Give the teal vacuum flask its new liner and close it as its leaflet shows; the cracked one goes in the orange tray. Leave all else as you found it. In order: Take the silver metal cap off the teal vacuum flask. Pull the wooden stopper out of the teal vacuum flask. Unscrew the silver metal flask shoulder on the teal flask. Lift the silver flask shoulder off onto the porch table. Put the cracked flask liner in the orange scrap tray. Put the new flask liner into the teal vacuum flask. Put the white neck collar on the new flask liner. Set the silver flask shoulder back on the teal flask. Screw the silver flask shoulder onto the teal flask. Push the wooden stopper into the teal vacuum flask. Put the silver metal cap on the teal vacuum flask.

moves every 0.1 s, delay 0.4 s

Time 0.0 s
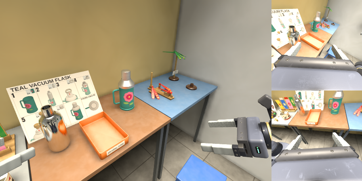C528 R551581327428549549558505581110e563563227 L424569307536533587593488466110e419558179 E472528

hold
R500499500 L500499500
R500495500e500496500 L500495500e500496500
R500491500e500491500 L500491500e500491500
R500487500e500486500 L500487500e500486500
R500483500e500482500 L500483500e500482500
R500478500e500479500 L500478500e500479500
R500475500e500478501 L499475501e500478501
R500474500e499478501 L499474501e501478501
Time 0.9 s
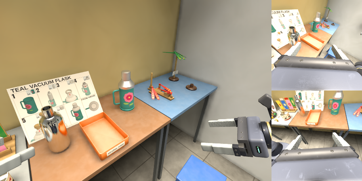C528 R551581327428549549558505581110e563562227 L425569307536533587593488466110e419558179 E472528

R499477501e500479501 L500477500e500479500
R499478501e500479500 L500478500e500479500
R499480500e500479500 L500480500e500479500
R500480500e500479500 L500480500e500479500
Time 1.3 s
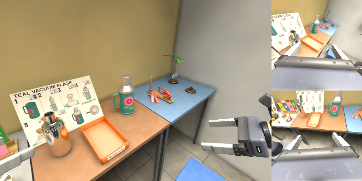C528 R551580327428549549558505581110e563562227 L424568307536533587593488466110e419557180 E472528

R500479500e500479500 L500479500e500479500
R500479500e500479500 L500480500e500479500
R500478500e500478500 L500479500e500478500
R500477500e500478500 L499478500e500478500
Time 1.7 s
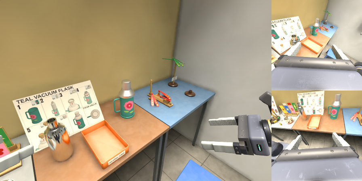C528 R551580327428549549558505581110e563561227 L424568307536533587593488466110e419557180 E472528

R500478500e500479500 L499478500e500478500
R499479500e500479500 L500479501e500479500
R500480501e500479500 L500479501e500479500
R500478501e500479500 L500478500e500479500
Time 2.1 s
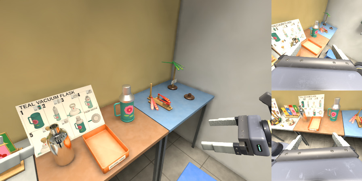C528 R551580327428549549558505581110e563563227 L425568307536533587593488466110e419558180 E472528

R500480500e500480500 L500480500e500480500
R499480500e500480500 L500480500e500480500
R500480500e500480500 L500480500e500480500
R500481500e500480500 L499481500e500480500
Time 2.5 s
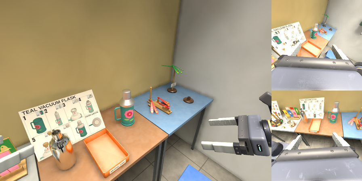C528 R551580327428549549558505581110e563563227 L424568307536533587593488466110e419558180 E472528

R500478500e500479500 L499478500e500479500
R500479500e500480500 L500479500e500479500
R500480500e500479500 L500480500e499479500
R499480500e500479500 L500480501e499479500
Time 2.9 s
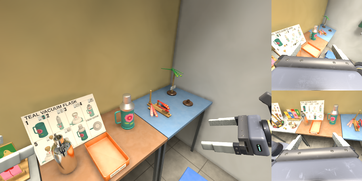C528 R551579327428549549558505581110e563561227 L425568307536533587593488466110e419557180 E472528

R499478500e500479500 L500478501e500479500
R500478500e500479500 L500479500e500479500
R500480501e501479500 L500480500e500479500
R500482501e501479500 L500481500e500479499
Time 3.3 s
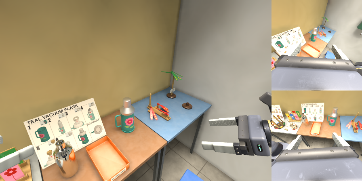C528 R551580327428549549558505581110e563561227 L424568307536533587593488466110e419557180 E472528

R500485500e501480499 L500485500e499480499
R500489500e500486499 L499490500e499486499
R500494500e500493500 L500494500e500493500
hold
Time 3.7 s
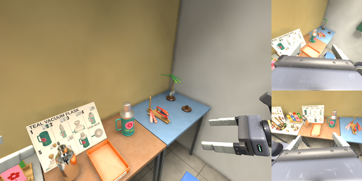C528 R551580327428549549558504581110e563562227 L424568307536533587593488466110e419557180 E472528

hold
hold
hold
B501499500
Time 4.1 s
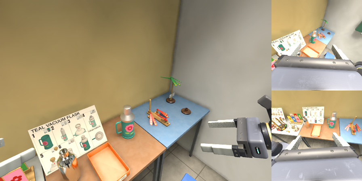C528 R551582327428549549558505581110e563563227 L424570307536533587593488466110e419558179 E472528

B505493501
B512485502
L501500504 B519477503
B526470504
B531463506
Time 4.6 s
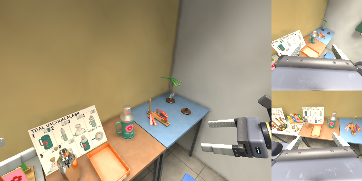C528 R551581327428549549558504581110e564563228 L425570307536533587593488466110e419558180 E472528

B535458506
B539453507
B542450507
B544448508
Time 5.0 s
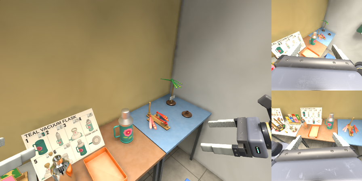C528 R551581327428549549558504581110e562563225 L424570307536533587593488466110e418558178 E472528

R500500502 B543448507
B543448507
B542449507
B540452507
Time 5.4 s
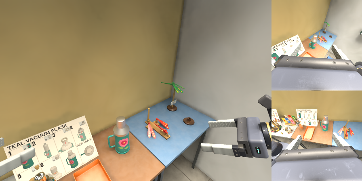C528 R551581327428549549558504581110e562563223 L424570307536533587593488466110e417558176 E472528

B536457507
B532463506
B525470504
B520476503
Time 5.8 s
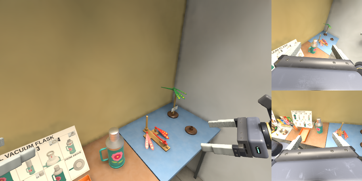C528 R551581327428549549558505581110e563563226 L424570307536533587593488466110e419558179 E472528

B513484502
B506493501
hold
hold
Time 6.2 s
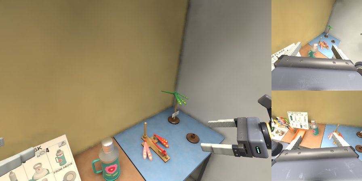C528 R551581327428549549558505581110e562563225 L424570307536533587593488466110e418558177 E472528

hold
hold
hold
E514510
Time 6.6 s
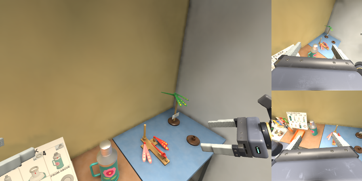C528 R551581327428549549558505581110e563563227 L424570307536533587593488466110e419558179 E472528

E541530
E575556
E604577
E618587
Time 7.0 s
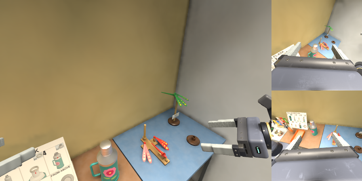C528 R551581327428549549558505581110e563563227 L425570307536533587593488466110e419558179 E472528

E615584
E592568
E558543
hold
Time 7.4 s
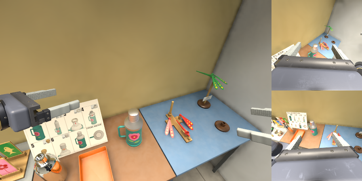C544 R583576300452549572584505553110e557557203 L459564329566533567574488434110e406553213 E494544

hold
hold
hold
hold
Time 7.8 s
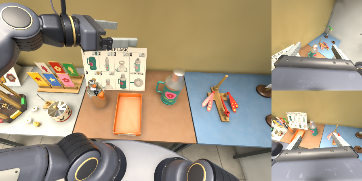C557 R600571273476549584597505525110e546553188 L490560338583533544550488414110e405548244 E512557

hold
R497509512501498500500 L508507504500502502500
R495519525502496500500 L517514507499503504497
R493529538502494500500 L525520511498504505500
R491536546502493500500 L529524512498506506495
R491539548503492501500 L531526513499506507500
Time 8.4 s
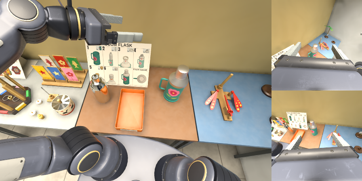C558 R601571271477549584597505523110e545553187 L492559338584533543548488413110e405548246 E513558

R490539549503492501500 L533528514499506508500
R490539549503492500500e545488529 L535529514499507508500
R489539549503492500500 L534529514499507508496
R489539546503493501500 L533528513499507507500
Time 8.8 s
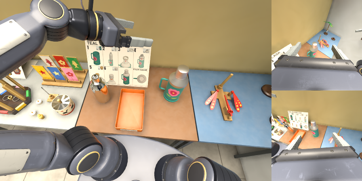C558 R598583286471547583595504531110e553550190 L502567342584540536543490410110e410543256 E513558

R490537542503493501500 L530525512499506507500
R490533536502494500500 L525523511499505506500
R492528530502495500500 L521520509500505505500
R493524525502496500500e491491593 L518517507500504505500
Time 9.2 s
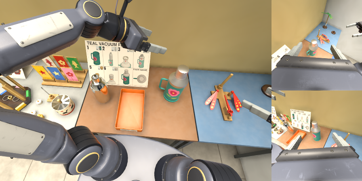C558 R593602309458542581589503545110e576543209 L518581349581552526534493406101e425536275 E513558

R492527526503495500500e500505580 L520517508500504505496
R489538531503494501500 L527522509500506506500
R486545535503493501500 L532527512500507507494
R483551536503492502500 L534530514500508508500
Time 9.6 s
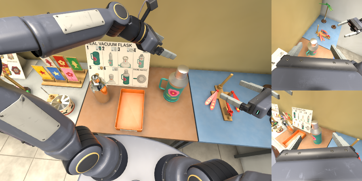C558 R589614322451539578585504552110e577536238 L528590353579558520528495404101e433535283 E513558

R483551532503491502500 L531530512500507508500
R482551528503491501500e512548557 L530529511501507508500
R481552525503492501500e510551550 L528529511501507507496
R481553522503493502500e509552543 L525527511501506507500
